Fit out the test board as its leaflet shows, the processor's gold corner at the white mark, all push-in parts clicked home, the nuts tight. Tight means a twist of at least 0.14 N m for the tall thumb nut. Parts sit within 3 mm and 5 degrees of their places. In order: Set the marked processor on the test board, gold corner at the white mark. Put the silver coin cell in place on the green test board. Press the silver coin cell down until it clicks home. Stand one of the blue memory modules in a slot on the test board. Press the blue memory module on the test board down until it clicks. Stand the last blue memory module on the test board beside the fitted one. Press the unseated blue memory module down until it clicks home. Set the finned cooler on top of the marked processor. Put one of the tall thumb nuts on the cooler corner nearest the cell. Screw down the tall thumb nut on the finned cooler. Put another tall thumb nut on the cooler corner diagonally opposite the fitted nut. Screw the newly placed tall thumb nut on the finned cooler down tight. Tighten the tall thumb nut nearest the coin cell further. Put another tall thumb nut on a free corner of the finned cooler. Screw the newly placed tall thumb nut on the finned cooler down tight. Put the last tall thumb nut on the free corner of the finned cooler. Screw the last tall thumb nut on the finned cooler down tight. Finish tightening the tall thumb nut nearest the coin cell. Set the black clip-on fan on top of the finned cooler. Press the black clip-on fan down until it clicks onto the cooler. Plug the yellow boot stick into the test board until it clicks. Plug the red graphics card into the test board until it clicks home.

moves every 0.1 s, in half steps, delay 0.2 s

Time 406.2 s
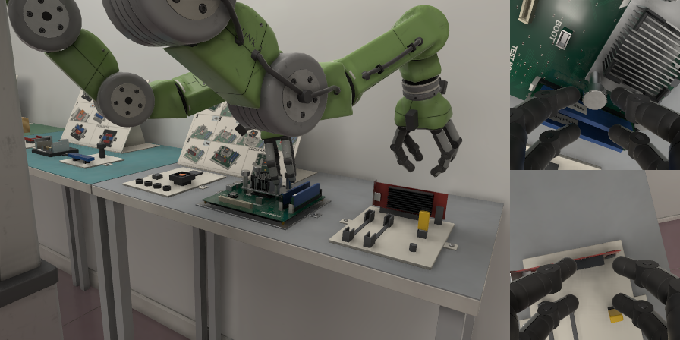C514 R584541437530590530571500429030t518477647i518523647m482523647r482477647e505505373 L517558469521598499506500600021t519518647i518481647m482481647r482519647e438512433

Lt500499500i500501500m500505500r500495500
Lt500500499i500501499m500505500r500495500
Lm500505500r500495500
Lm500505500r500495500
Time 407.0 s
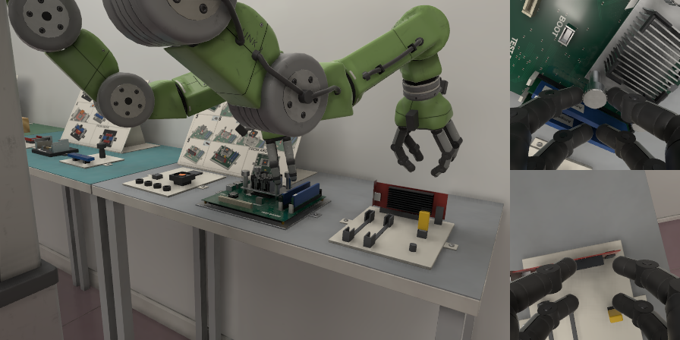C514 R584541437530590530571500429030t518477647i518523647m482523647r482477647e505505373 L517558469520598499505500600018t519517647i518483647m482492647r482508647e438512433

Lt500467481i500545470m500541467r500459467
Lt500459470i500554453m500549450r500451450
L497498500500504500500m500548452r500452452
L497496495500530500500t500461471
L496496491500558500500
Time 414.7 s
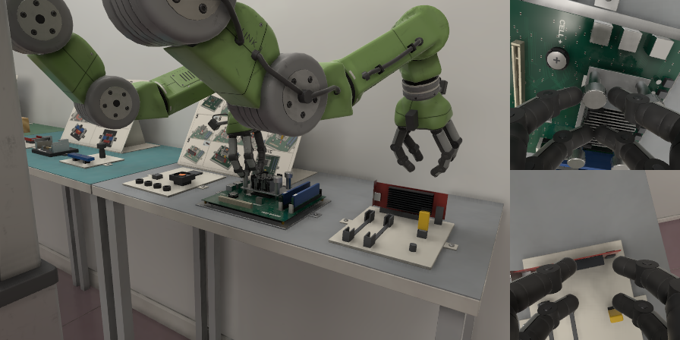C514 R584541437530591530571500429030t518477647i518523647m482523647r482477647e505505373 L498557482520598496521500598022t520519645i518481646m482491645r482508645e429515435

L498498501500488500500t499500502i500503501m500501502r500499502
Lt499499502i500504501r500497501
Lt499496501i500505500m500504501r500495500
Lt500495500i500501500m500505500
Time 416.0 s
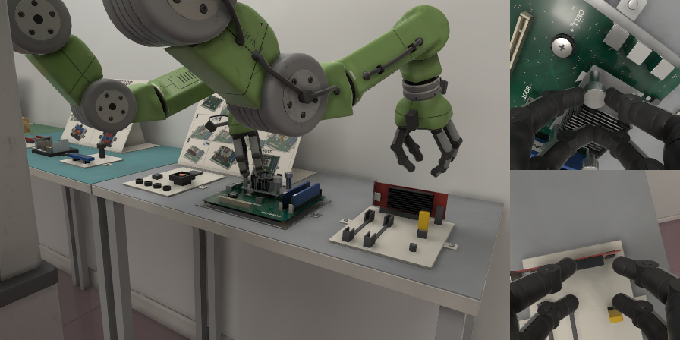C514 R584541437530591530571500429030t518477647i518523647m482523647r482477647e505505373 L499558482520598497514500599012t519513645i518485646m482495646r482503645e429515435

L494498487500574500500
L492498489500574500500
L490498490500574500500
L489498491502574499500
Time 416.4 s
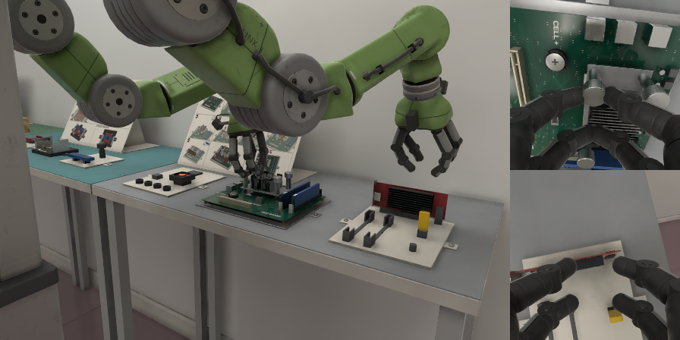C514 R584541437530591530571500429030t518477647i518523647m482523647r482477647e505505373 L498558480516598487562500579011t520513645i518485646m482495646r482503645e431512438

L487498495502570499500
L487498502502544499500t500464474
L489498505500518500500
L492498506
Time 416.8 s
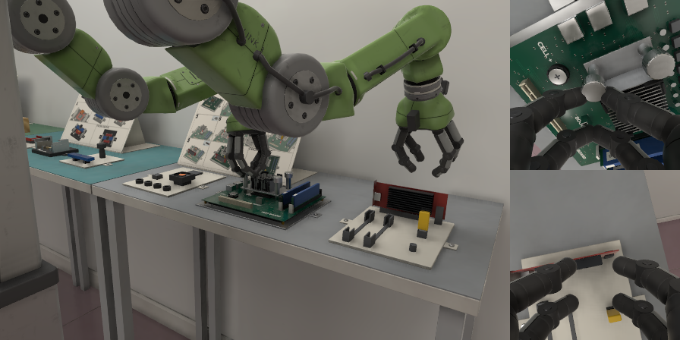C514 R584541436530590530571500429030t518477647i518523647m482523647r482477647e505505373 L497558477510598481590499544009t520511644i518486646m482495646r482503645e433510440

hold
Lt498471482i501544468m500542465r500458465
L491498509503500500500t499489495i500518492m500517491r500483491
L493498510503496500500t500501500i500500501m500500501r500500501
L494498512501482502500t500501500i500499500m500499500r500501500
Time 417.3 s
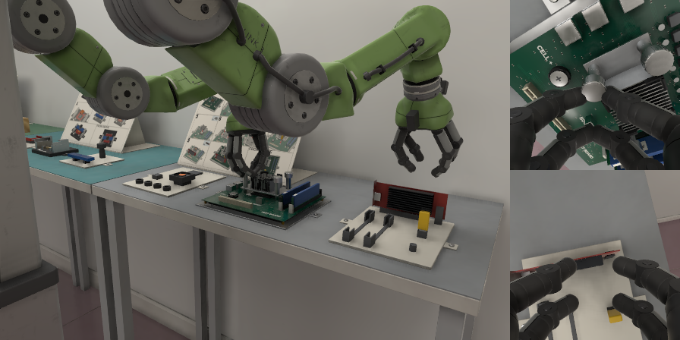C514 R584541437530591530571500429030t518477647i518523647m482523647r482477647e505505373 L497557478510598481590499543009t520512644i518486646m482494646r482503645e433510440

L496500512501462502500t500501499i500499499m500499499r500501499
L501500512500428500500t500500499i500499499m500499499r500501499
L504498512502398499500t500504500i500496499m500494500r500506500
L503498510502386499500t499508501i500495499m500489500r500513500
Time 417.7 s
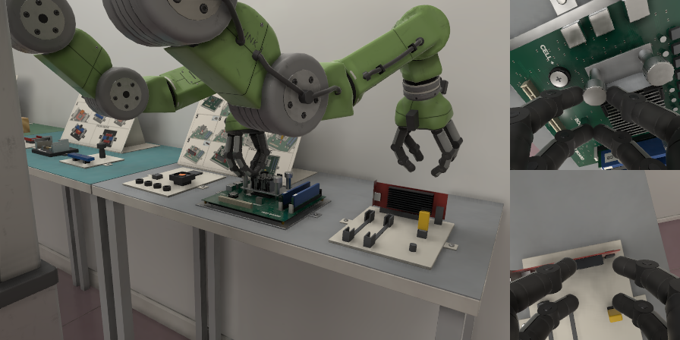C514 R584541437530590530571500429030t518477647i518523647m482523647r482477647e505505373 L497558479513598483579500561017t520516645i518483647m482492646r482506646e432511439

L503498508500394500500i500495499m500489500r500513500
L503498505499428498500t499503501i500498500
L501498502500464500500t499499501i500502501m500503500r500497501
L498500501500488500500t499497501m500504501r500497501
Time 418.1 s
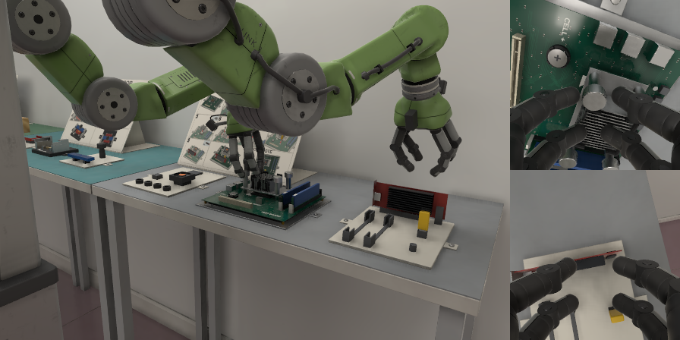C514 R583541437530590530571500429030t518477647i518523647m482523647r482477647e505505373 L498557482521598497515500599029t519523646i518478646m482482646r482517646e428515435

Lt500496500i500504500m500504500r500496500
Lt500495500i500505500m500505500r500494500
Lt500495500i500505500m500506500
Lt500496500i500505500r500495500
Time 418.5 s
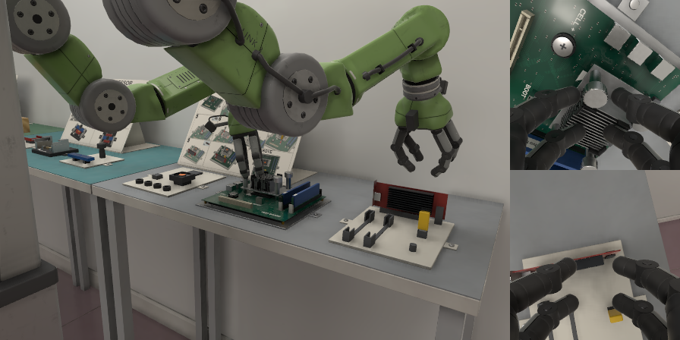C514 R584541437530591530571500429030t518477647i518523647m482523647r482477647e505505373 L499558483521598499505500600023t519519646i518481647m482485647r482515647e428515435

Lt500495500i500501500m500505500r500494500
Lt500501500m500506500r500494500
Lm500506500r500495500
Lt500490496i500515494m500512494r500488494
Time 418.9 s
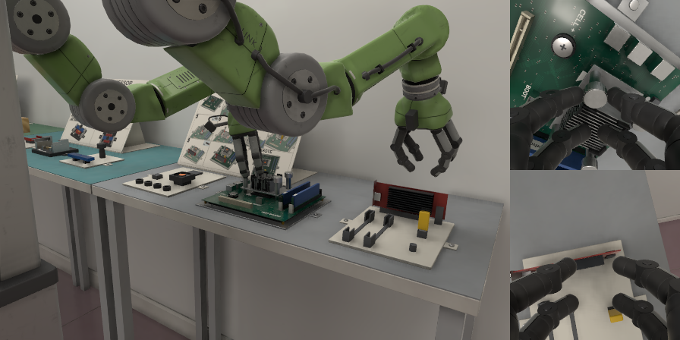C514 R584541437530590530571500429030t518477647i518523647m482523647r482477647e505505373 L499557483521598499505500600017t519516647i518483647m482491647r482508647e428515435

Lt500473486i500537478m500533476r500467476
Lt500460474i500552459m500547455r500453455
L497498500500504500500t500459469i500554452m500548450r500452449
L498496494500530500500t500459470i500553453m500548451r500452451
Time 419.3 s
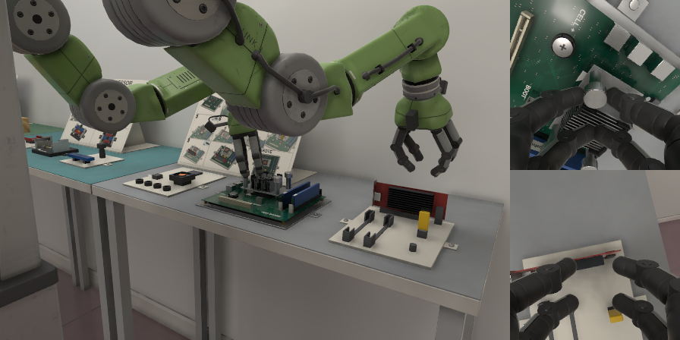C514 R584541437530590530571500429030t518477647i518523647m482523647r482477647e505505373 L499558483521598499505500600013t519514646i518485646m482495645r482505645e428515435

L499496491500558500500t500460471m500547452
L496496488500570500500r500453452
L495496489500574500500
L490496490500574500500
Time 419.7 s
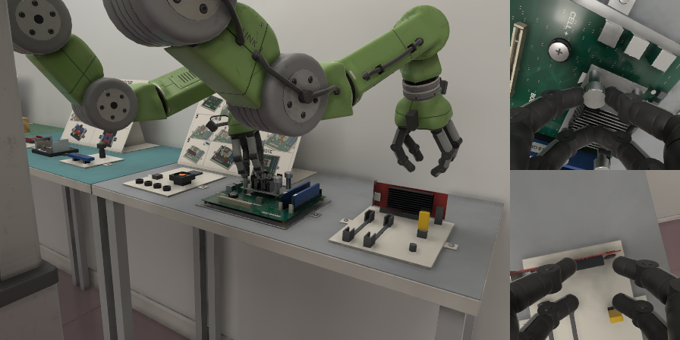C514 R584541437530591530571500429030t518477647i518523647m482523647r482477647e505505373 L499558481520598493533500595012t520513645i518485646m482495645r482504645e430514436

L487496492503574500500
L483496497503574500500
L482496503503568500500
L485498506500544500500
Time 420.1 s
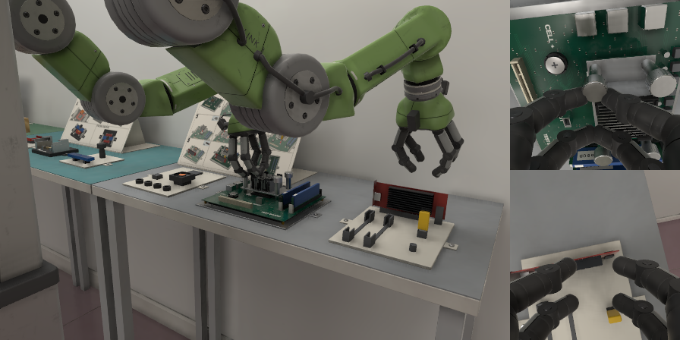C514 R584542436530591530571500429030t518477647i518523647m482523647r482477647e505505373 L499558478514598484577500564006t519510644i518489645m482496645r482504645e432511439

L487498509t496464473i500550454
L488498511501506502500
hold
Lt497471482i500542469m500540467r500460467
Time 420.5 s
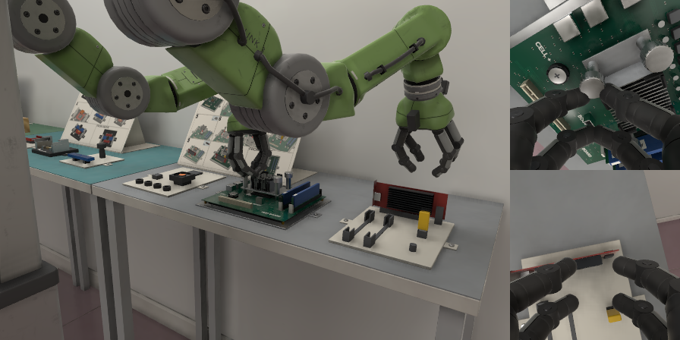C514 R584541436530590530571500429030t518477647i518523647m482523647r482477647e505505373 L498557477510598480590499544006t523510644i518488645m482496645r482504645e433510440

Lt499489495i500517492m500516491r500484491
Lt500501500i500501500m500500501r500500501
Lt500501500i500499500m500499500r500501500
Lt500501500i500499500m500499500r500501500
Lt500500499i500500499m500499499r500501499
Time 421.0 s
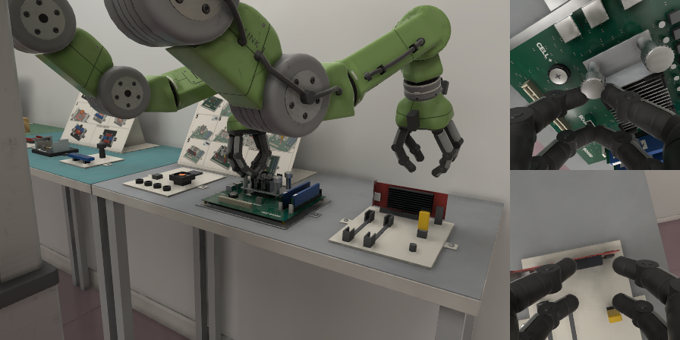C514 R584541437530590530571500429030t518477647i518523647m482523647r482477647e505505373 L497557477509598480590500543011t522513645i518486647m482494646r482506646e433509440

Lt500503499i500497499m500494500r500506500
Lt498507500i500494499m500488500r500513500
Lt498509501i500493499m500488501r500513501
Lt497505502i500496500m500491501
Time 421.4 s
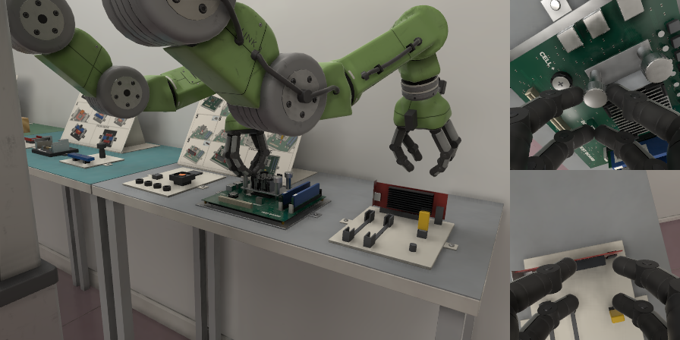C514 R583541437530591530571500429030t518477647i518523647m482523647r482477647e505505373 L496558479509598481591500542017t522516645i518483647m482492645r482508646e433509440

Re501498502 L499496498t498500501i500499500e502506503
L497482500
L494466502t499502500i500497500m500494500r500506500
L472458515503492500500t499509500i500491500m500489500r500511500
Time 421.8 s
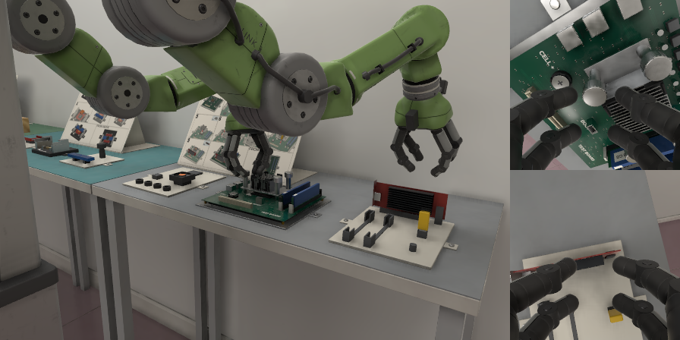C514 R584541437530590530571500429030t518477647i518523647m482523647r482477647e505505373 L497557478509598481591500542029t519523646i518478646m482480646r482520646e434510440

L445462529507482503500t500514500i500486500m500484500r500516500
L419474545509474506500t500514500i500486500m500485500r500515500
L403490557510470507500r500510500
L394500565511466509500
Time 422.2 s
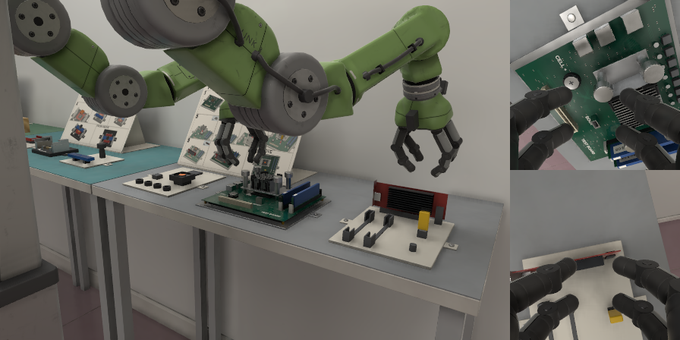C514 R584541437530591530571500429030t518477647i518523647m482523647r482477647e505505373 L489549483510598485587499550049t518533646i518468646m482468647r482532647e429509440

L393502566510466510500
L394500565510466510500
L399504562510466510500
L417528549507472510500
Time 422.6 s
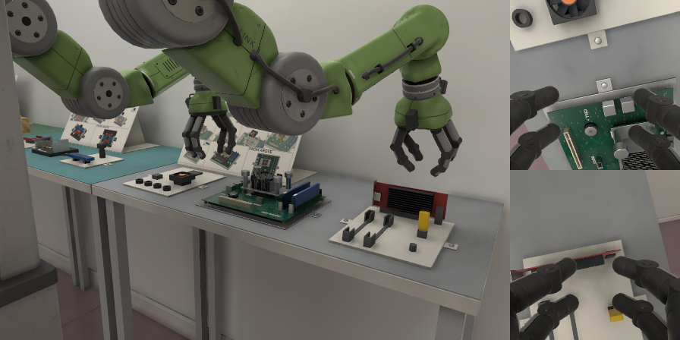C514 R583541437530590530571500429030t518477647i518523647m482523647r482477647e505505373 L470549495507600494574499567062t519539646i518461646m482461647r482539647e422510440

L438550534506480508500
L467554519503490505500
L489544505
L498524501
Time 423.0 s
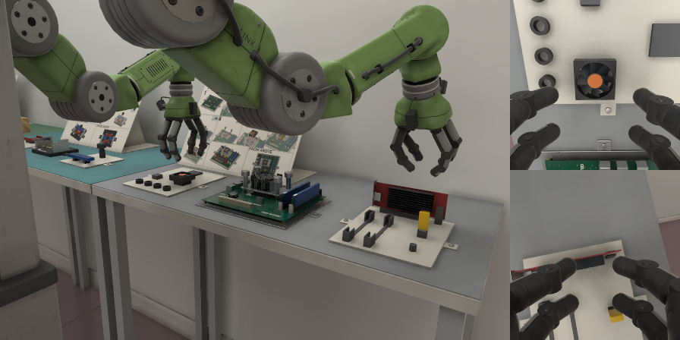C514 R584541437530590530571500429030t518477647i518523647m482523647r482477647e505505373 L451556507501600500558500581062t519539646i518461646m482461647r482539647e417513440

hold
hold
hold
hold
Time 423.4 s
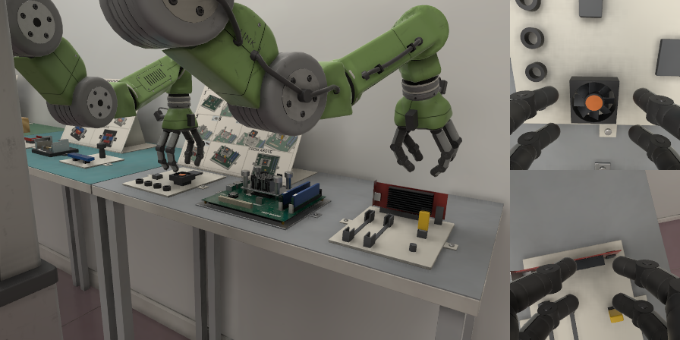C514 R584541437530590530571500429030t518477647i518523647m482523647r482477647e505505373 L451560508501600500558500582062t519539646i518461646m482461647r482539647e417514440

L499514496501498502500
L499528496
L499532498
L499528498
L499516498
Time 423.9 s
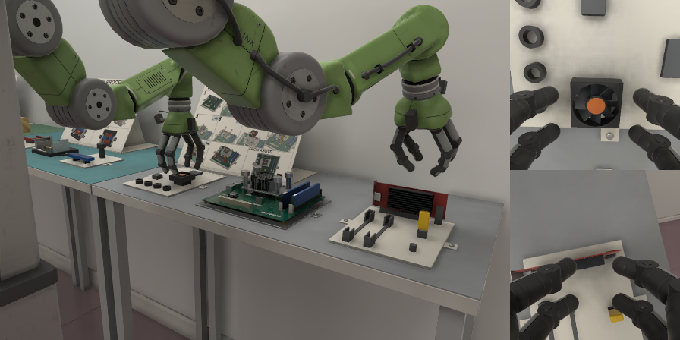C514 R584541437530590530571500429030t518477647i518523647m482523647r482477647e505505373 L451564507500600500557500582062t519539646i518461646m482461647r482539647e417516439

hold
hold
Lt500497500i500503500m500503500r500497500
Lt500495500i500505500m500505500r500495500
Lt500495500
